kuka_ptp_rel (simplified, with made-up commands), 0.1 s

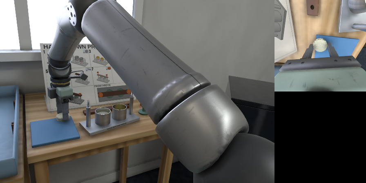R joints -16 57 -11 66 11 58 83, 691 115 33, 0 0 -100, -98 -19 0, 50. Torso joints 473. Base. Camera -62 213 421, 82 -46 -36, -46 -88 8

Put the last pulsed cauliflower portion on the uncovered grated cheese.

GRIP(46.6)
